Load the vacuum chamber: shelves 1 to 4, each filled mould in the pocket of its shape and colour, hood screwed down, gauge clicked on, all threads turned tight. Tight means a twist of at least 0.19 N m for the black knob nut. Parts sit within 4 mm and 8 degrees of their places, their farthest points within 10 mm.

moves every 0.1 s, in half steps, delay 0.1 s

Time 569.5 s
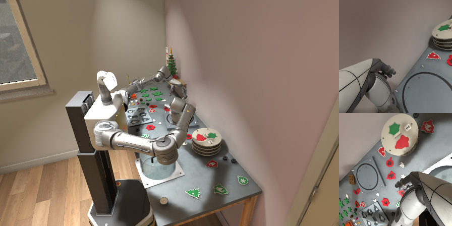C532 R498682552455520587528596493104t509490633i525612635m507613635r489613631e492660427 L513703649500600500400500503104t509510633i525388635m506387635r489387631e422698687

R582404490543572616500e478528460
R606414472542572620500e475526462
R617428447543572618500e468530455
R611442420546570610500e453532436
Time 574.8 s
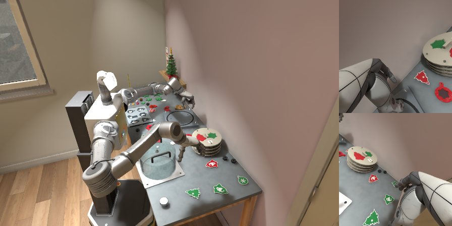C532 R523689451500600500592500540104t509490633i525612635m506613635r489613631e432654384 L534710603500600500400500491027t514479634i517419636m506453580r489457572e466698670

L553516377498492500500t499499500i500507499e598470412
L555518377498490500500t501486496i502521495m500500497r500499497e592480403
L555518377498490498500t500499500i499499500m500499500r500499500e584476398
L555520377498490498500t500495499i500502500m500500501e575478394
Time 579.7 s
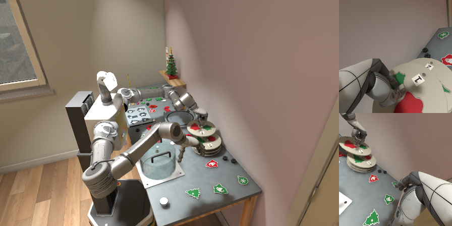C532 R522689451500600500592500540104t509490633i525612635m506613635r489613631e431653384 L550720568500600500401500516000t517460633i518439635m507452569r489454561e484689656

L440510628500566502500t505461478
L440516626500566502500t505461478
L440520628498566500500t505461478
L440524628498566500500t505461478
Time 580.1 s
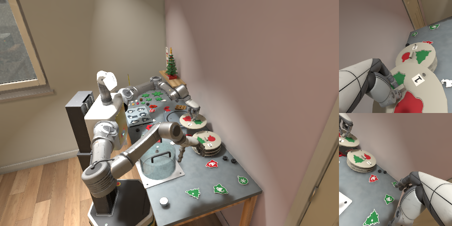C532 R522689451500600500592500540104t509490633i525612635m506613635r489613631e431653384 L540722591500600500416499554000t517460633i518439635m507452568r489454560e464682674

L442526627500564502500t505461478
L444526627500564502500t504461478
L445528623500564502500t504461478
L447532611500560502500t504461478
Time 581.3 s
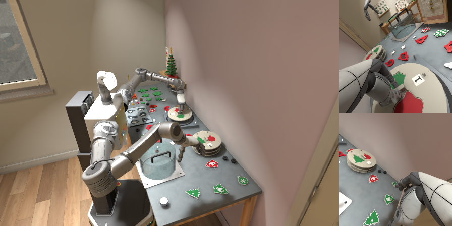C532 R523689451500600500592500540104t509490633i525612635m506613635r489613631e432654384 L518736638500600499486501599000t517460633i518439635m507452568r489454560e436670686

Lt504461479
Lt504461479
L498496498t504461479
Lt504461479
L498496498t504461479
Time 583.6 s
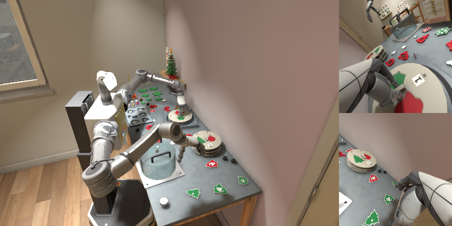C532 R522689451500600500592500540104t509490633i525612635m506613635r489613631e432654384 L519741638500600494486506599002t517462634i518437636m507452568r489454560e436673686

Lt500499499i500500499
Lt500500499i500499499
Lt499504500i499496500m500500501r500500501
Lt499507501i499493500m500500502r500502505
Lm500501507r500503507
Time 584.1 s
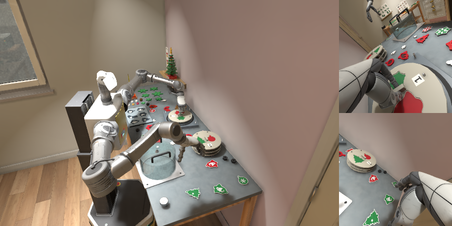C532 R522689451500600500592500540104t509490633i525612635m506613635r489613631e432654384 L519742638500600494486506599004t516463633i517435635m507452568r489454560e436673686

Li499497500m500501505r500503507
L496492499t500503500i500498500m500501507r500501506
L496480499t500503500i500498500m500500506
L498470500
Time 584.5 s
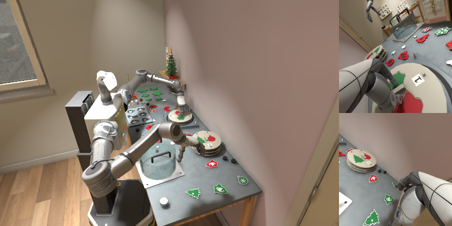C532 R522689451500600500592500540104t509490633i525612635m506613635r489613631e432654384 L518741638500600494486506599013t515470634i517428636m507453576r489457570e436672686

L498466500r500500501e502480498
L498472500m500500501e502484498
hold
hold
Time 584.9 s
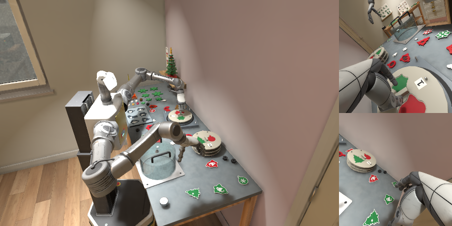C532 R522689451500600500592500540104t509490633i525612635m506613635r489613631e432653384 L518736638501600494486506599015t515471634i517427636m507453579r489457571e435669686

hold
R498496500 L498496500
R498490500e508498499 L498488500e504496499
R498478500e506486499 L498478500e504484499
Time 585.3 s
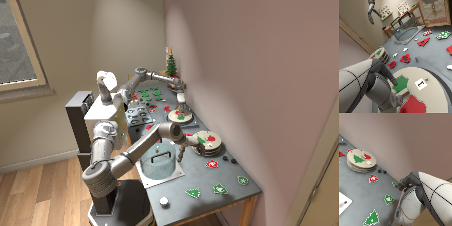C532 R523689451500600500592500540104t509490633i525612635m506613635r489613631e432654384 L518735638500600494486506599015t515472634i517427636m507453580r489457571e435669686

R496468497e506472501 L498468500e506472499
R496460497e504462501 L498460498e504464499
R496450499e506454501 L498450498e504456499
R498442500e506450501 L498442500e504452499
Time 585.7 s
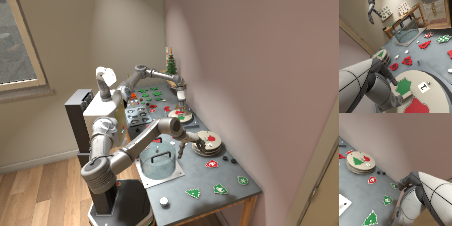C532 R522681451500600500592500540104t509490633i525612635m506613635r489613631e432646384 L519727638500600494486506599015t515472634i517427636m507453580r489457571e435661686

R498438500e508450503 L498438500e502450498
R498444498e506456501 L498444500e502456498
R496452497e506458501 L496452499e504458499
R498456500e506456501 L498454500e504458499
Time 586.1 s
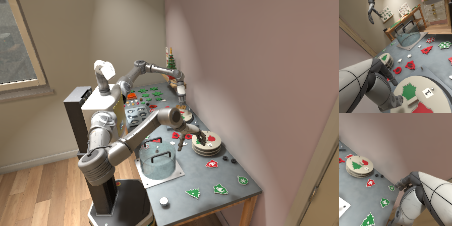C532 R522670451500600500592500540104t509490633i525612635m506613635r489613631e432636384 L518715638500600494486506599015t515472634i517427636m507453580r489457571e435650686

R498452500e506456501 L498452500e504458499
R498450500e506456501 L498450500e504458499
R496452499e506456501 L496452499e504458499
R496450499e506454501 L498450500e504456499
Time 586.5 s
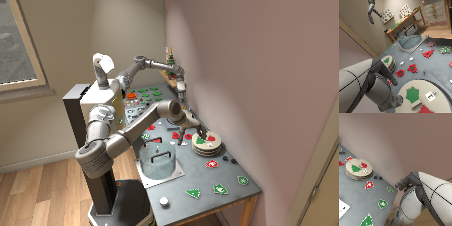C532 R522660451500600500592500540104t509490633i525612635m506613635r489613631e432626384 L518706638500600494486506599015t515472634i517427636m507453580r489457571e435641686

R496452497e504454501 L498452500e504456499
R498452498e506454501 L498452500e506458499
R498450500e506454501 L498450498e504456499
R498452500e506456501 L498450500e504456499
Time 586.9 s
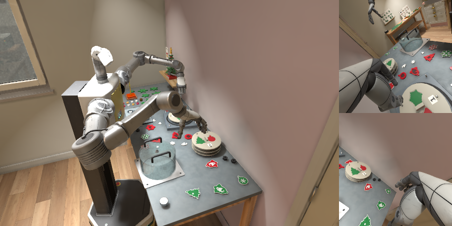C532 R523650451500600500592500540104t509490633i525612635m506613635r489613631e432616384 L519696638500600494486506599015t515472634i517427636m507453580r489457571e435631686

R496454499e506456501 L498452500e504458499
R496454499e506456501 L496454499e504458499
R498450500e506454501 L496450499e504458499
R498452500e506456501 L496452499e504458499
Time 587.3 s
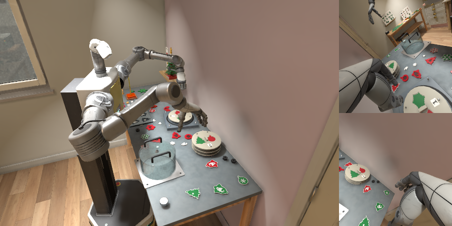C532 R522641451500600500592500540104t509490633i525612635m506613635r489613631e432607384 L518686638500600494486506599015t515472634i517427636m507453580r489457571e435621686

R496454497e506458501 L498454500e506460499
R496462497e504458501 L498460498e506462499
R498470500e504464501 L498468500e506468499
R498480500e506478501 L496480499e506480499
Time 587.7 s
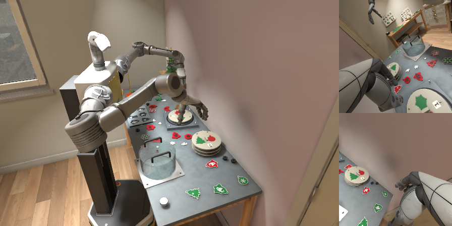C532 R522633451500600500592500540104t509490633i525612635m506613635r489613631e432600384 L518679638500600494486506599015t515472634i517427636m507453580r489457571e435614686

hold
hold
hold
R496496499
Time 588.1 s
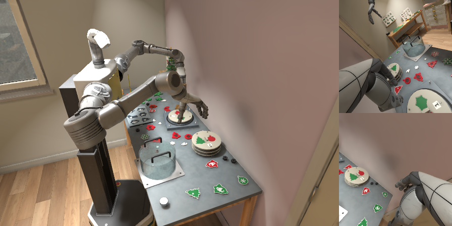C532 R523632451500600500592500540104t509490633i525612635m506613635r489613631e432597384 L518678638500600494486506599015t515472634i517427636m507453580r489457571e435611686

hold
L496498497502502500500t500502500i500498500
L489506492504504501500t499506500i500495500
L476516482506508499500t499509500i500491500
L456536467508514499500t498510500i499490500
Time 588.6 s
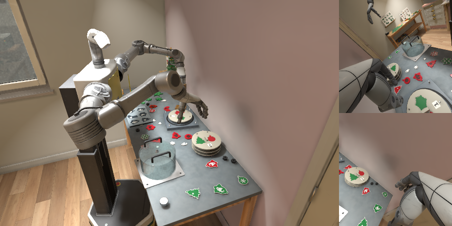C532 R522632451500600500592500540104t509490633i525612635m506613635r489613631e432596384 L517679637500600495488505599021t514475634i517423636m507453580r489457571e435611686

L437554452508520499500t498511500i499489500
L422568442506524499500t498510500i500490500
L413576436502528500500t499507500
L411580434500530500500
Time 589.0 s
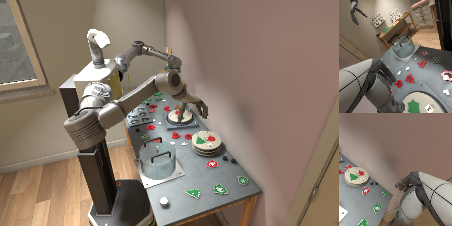C532 R522632451500600500592500540104t509490633i525612635m506613635r489613631e432596384 L507689629500600500500500600038t512487634i516411636m507453580r489457571e433613687

L409582433500530500500
L411580434500530500500
L409580433498530500500
L409580433498530500500
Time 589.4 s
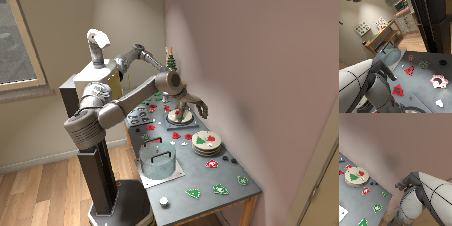C532 R522632451500600500592500540104t509490633i525612635m506613635r489613631e432596384 L487708614500600501524499597043t512490634i516408636m507453580r489457571e433624687

L409580433500530500500
L411580434500530500500e512580486
L409580433500530500500e509590479
L411578434500530500500
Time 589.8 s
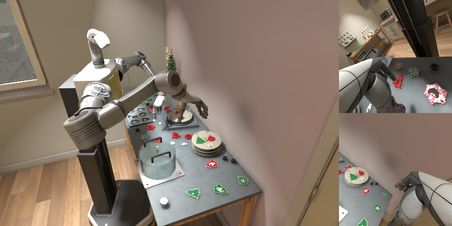C532 R522632451500600500592500540104t509490633i525612635m506613635r489613631e432596384 L471723602500600501541499591043t512490634i516408636m507453580r489457571e434636685

L411578436500530500500
L418572441500528500500
L425566448500524500500
L445548461500516500500
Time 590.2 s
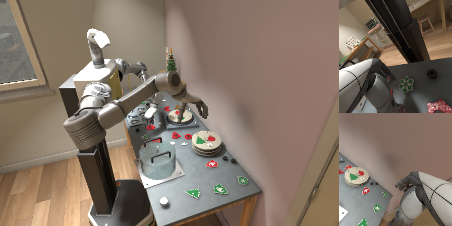C532 R522632451500600500592500540104t509490633i525612635m506613635r489613631e432596384 L451741588500600501561500579043t512490634i516408636m507453580r489457571e434661677

L465528476500510500500
L483512489
hold
hold
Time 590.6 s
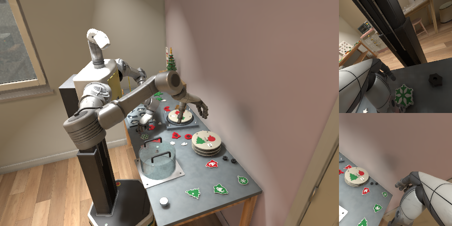C532 R522632451500600500592500540104t509490633i525612635m506613635r489613631e432596384 L445746583500600501566499575043t512490634i516408636m507453580r489457571e433666675

hold
hold
L498510500498498500500
L498522502498496500500
L498532502498492502500
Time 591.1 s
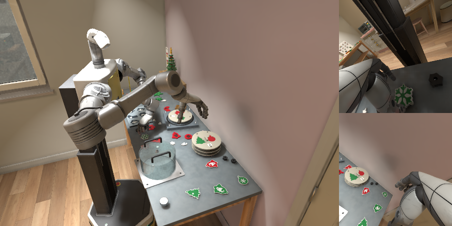C532 R522632451500600500592500540104t509490633i525612635m506613635r489613631e432596384 L445748583500600500565500576043t512490634i516408636m507453580r489457571e433667675

L500534500496492501500
L500530500
L498522502
L498518502
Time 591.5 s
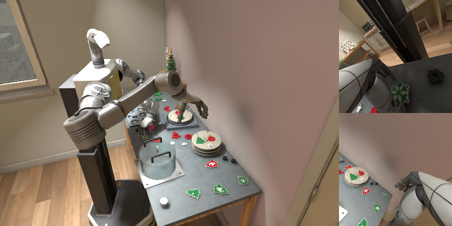C532 R522632451500600500592500540104t509490633i525612635m506613635r489613631e432596384 L445755583499600498562502578043t512490634i516408636m507453580r489457571e431670673

L498516500
hold
L498502500
hold
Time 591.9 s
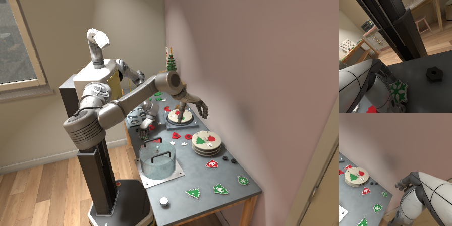C532 R522632451500600500592500540104t509490633i525612635m506613635r489613631e432596384 L445757583499600498562502578044t512491634i516408636m507453580r489457571e430671673

hold
Lt501495500i500503500
Lt501494500i500505500
hold
Lt501496500i500505500
Li500505500
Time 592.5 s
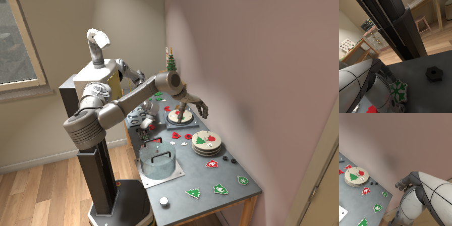C532 R522632451500600500592500540104t509490633i525612635m506613635r489613631e432596384 L445757583500600499562501578040t512489634i516413636m507453580r489457571e430671673

Lt501496500i500505500
Li500505500
Li500505500
Li500505500
L500500502500498500500t500499500i500502499
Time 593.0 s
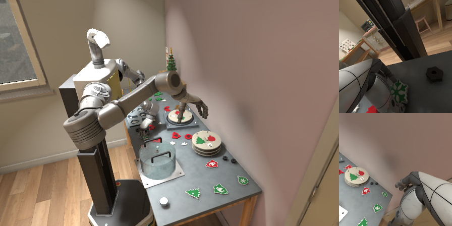C532 R522632451500600500592500540104t509490633i525612635m506613635r489613631e432596384 L445757583499600498562502578037t512488634i516418636m507453580r489457571e430671673

Lt500494500i501506499m500500498r500499498
Lt500494500m500500496r500500497
Lt500494500r500500497
Lt500494500m500500497r500500497
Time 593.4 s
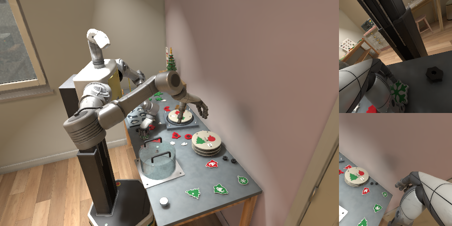C532 R522632451500600500592500540104t509490633i525612635m506613635r489613631e432596384 L445757583499600499562501579035t512488634i517419635m507453576r489457568e430670673

Lt500494500m500500497r500500497
Lt500494500m500500497r500499497
hold
hold
hold
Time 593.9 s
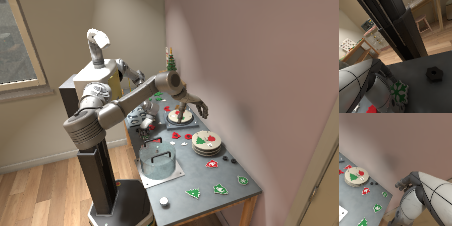C532 R522632451500600500592500540104t509490633i525612635m506613635r489613631e432596384 L445756583499600499562501579035t512487634i517419635m507453573r489456565e430670673

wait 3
L498488500m500499499r500499499
L500470502500502500500
L513448508500508498500
L530436519502516498500
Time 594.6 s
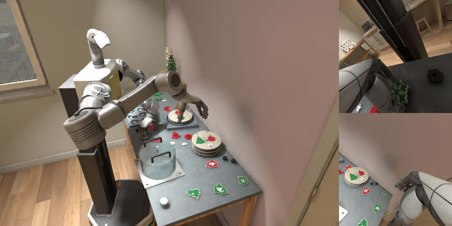C532 R522632451500600500592500540104t509490633i525612635m506613635r489613631e432596384 L446751584500600499563501577036t512487634i517419635m507452572r489455564e432667674

L563442538502532500500
L592454557502546500500
L613462568500556500500
L617468570500558500500
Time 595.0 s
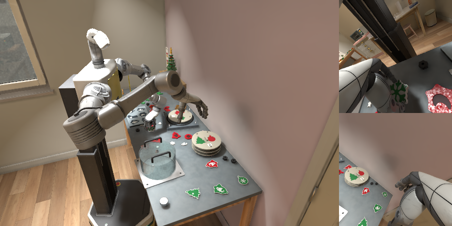C532 R522632451500600500592500540104t509490633i525612635m506613635r489613631e432596384 L460742592501600500580499560036t512487634i517419635m507452572r489455564e443659675

L617470570500558502500
L615472570502558500500
L617474570502560500500
L617480570502560500500
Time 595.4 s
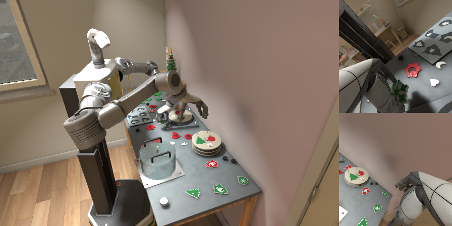C532 R522632451500600500592500540104t509490633i525612635m506613635r489613631e432596384 L484736606500600499597500524036t512487634i517419635m507452572r489455564e458650671

L619484571502560500500
L617488570502558498500
L607494565502554498500
L594502557505548497500
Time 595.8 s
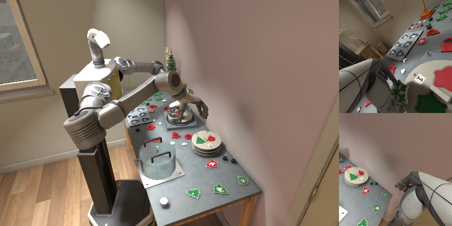C532 R523632451500600500592500540104t509490633i525612635m506613635r489613631e432596384 L508733620499600498599500483036t512487634i517419635m507452572r489455564e471648664

L568508543505538497500
L542510529502524498500
L518506513502512498500
L505502505
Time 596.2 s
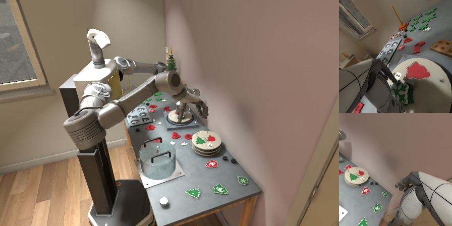C532 R522632451500600500592500540104t509490633i525612635m506613635r489613631e432596384 L521735628499600499592500461036t512487634i517419635m507452572r489455564e477648657

hold
hold
L492504501500496498500
L488512502500494500500
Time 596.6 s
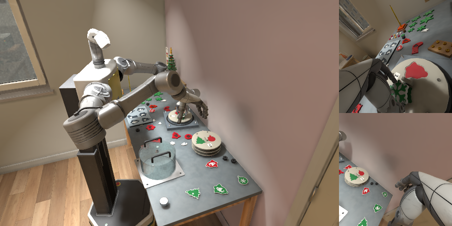C532 R522632451500600500592500540104t509490633i525612635m506613635r489613631e432596384 L521735628500600500592500461036t512487634i517419635m507452572r489455564e478648657

L489522504500494500500
L495526505
L497522504
L498516502t501496500i500504500
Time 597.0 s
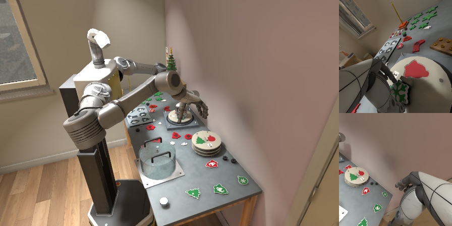C532 R522632451500600500592500540104t509490633i525612635m506613635r489613631e432596384 L519740629500600500593500464036t512487634i517419635m507452572r489455564e477651657

L498510500t500499500i500501500
Lt500501500i500499500
hold
L498500502t500501500i500499500
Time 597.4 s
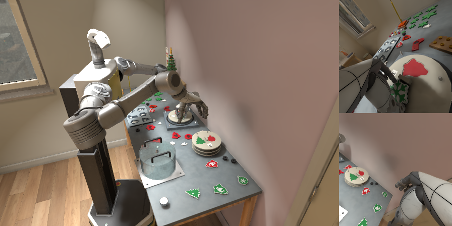C532 R522632451500600500592500540104t509490633i525612635m506613635r489613631e432596384 L519742629500600500593500464037t512488634i517417636m507452572r489455564e477652656

Lt500501500i500499500
Lt499503500i500497500
L498498500t499504500i500493500m500501503r500501503
Lt500502500i500493500m500501505r500501505
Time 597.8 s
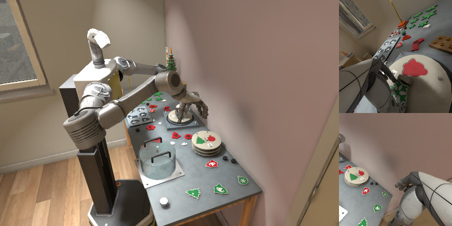C532 R522632451500600500592500540104t509490633i525612635m506613635r489613631e432596384 L519742629500600500593500464040t512490634i517415636m507452572r489455564e477652656

L498496500t500499500m500500506r500501505
L498484500m500500505r500501504
L498466502r500501503
L498436502t500499500e508452515
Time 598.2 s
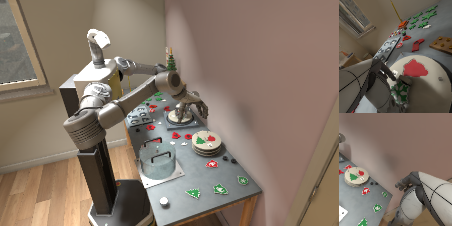C532 R522632451500600500592500540104t509490633i525612635m506613635r489613631e432596384 L519740629500600500593500464043t512490634i516409636m507453579r489456570e477651656

L498408502m500500501e509428522
L498382500e511410522
L498368500e507400521
L498362502e505394517
